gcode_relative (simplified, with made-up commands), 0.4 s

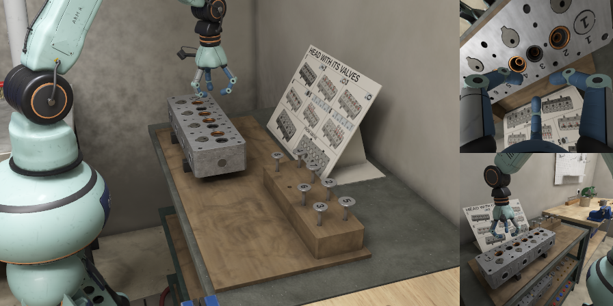R 437 226 172, -1 1 -100, 87 49 0, 46, tips 0 -31 133, 27 15 132, -27 16 133. Base. Camera 147 -1128 681, 21 86 -45, 97 -26 -4

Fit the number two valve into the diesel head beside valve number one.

G91 G1 X27.7 Y-90.5 Z5.2 A-0.4 B0.0 C1.5 S45.9
